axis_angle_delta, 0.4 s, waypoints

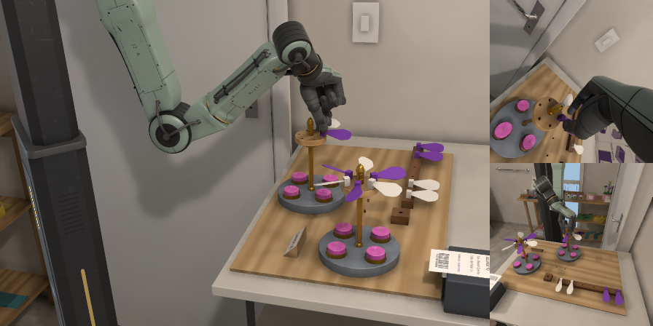R 488 -177 1067, 17 -14 -98, 76 65 4, 4, tips 20 39 148, 21 73 150, 9 51 83, -13 49 75. Base. Camera -270 -1365 1622, 38 83 -42, 90 -44 -6

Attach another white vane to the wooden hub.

position: 6.0 -5.0 0.8; rotation: -0.78 -0.18 0.59 2.6; gripper: 0.5; thumb: 0.0 0.0 0.0; index: 0.0 0.0 0.0; middle: 0.0 0.1 0.6; ring: 0.0 -0.1 0.4
base: 0.0 0.0 0.0
